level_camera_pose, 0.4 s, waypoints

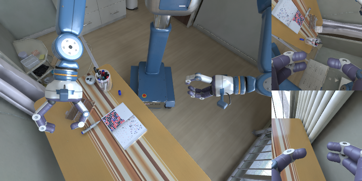R -208 397 95, -10 58 -81, -88 -44 -21, 39, tips 0 -28 129, 12 27 130, -12 27 130. L 206 439 274, -83 49 26, -49 -87 8, 39, tips 0 29 130, 12 -27 131, -12 -27 131. Camera 824, 1 87 50, 100 -2 0
R448599274490558419412456479039t500500500i500500500m500500500 L552610319417549526451413508039t500500500i500500500m500500500

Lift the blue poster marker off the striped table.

R452614277500571429440444443039 L542607320410532530468405506039
